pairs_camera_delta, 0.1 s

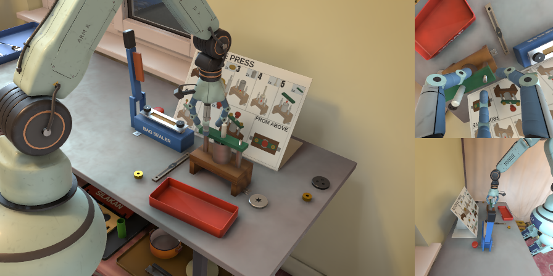R 0 -39 1225, -5 83 56, 10 -55 83, 52, tips 0 -34 147, 29 17 147, -29 17 146. Base. Camera 1586, 5 -81 -58

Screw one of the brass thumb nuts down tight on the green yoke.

position x=-2 y=-24 z=-17 rotation rx=-0.5 ry=-0.8 rz=-0.6 grip=-6 thumb thumb_x=+0 thumb_y=+5 thumb_z=+0 index index_x=-5 index_y=-3 index_z=+0 middle middle_x=+4 middle_y=-2 middle_z=+0
